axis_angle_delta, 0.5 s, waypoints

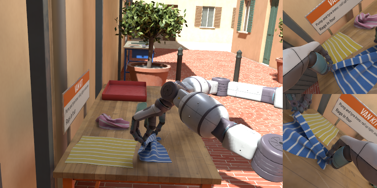R 876 -178 885, 1 0 -100, 100 10 1, 0, tips 23 52 151, 30 71 155, 6 66 153. L 939 58 951, 1 0 -100, -99 16 -1, 0, tips 22 -54 150, 30 -71 154, 6 -66 152. Base. Camera 964 1219 1459, -1 -97 -26, -100 -1 4

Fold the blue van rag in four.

right position: -0.2 -0.2 -1.2; rotation: 0.48 0.88 0.07 0.1; thumb: 0.1 2.0 -0.8; index: -0.1 -1.8 -0.7; middle: 0.1 -0.4 -0.2
left position: -0.4 -0.7 -0.8; rotation: 0.07 0.10 0.99 0.1; gripper: 0.0; thumb: 0.2 -1.7 -0.7; index: -0.1 1.6 -0.7; middle: 0.0 0.4 -0.2
base: 0.0 0.0 0.0
